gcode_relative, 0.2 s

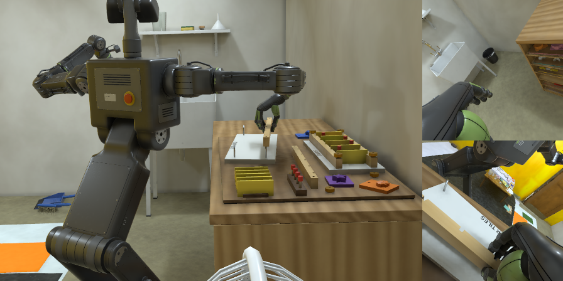R 371 -351 96, 0 1 -100, -47 88 1, 15, tips 15 30 124, 22 60 126, 4 59 125, -12 58 122, -27 57 109. L 427 435 238, 0 0 -100, -100 0 0, 96, tips 15 12 123, 21 -106 124, 4 -106 125, -13 -107 122, -28 -104 102. Base. Camera -1314 -1103 445, 84 50 -21, 51 -86 -3

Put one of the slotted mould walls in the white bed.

T1 G91 G1 X-0.1 Y0.8 Z-3.9 A0.0 B0.0 C0.0 S0.0
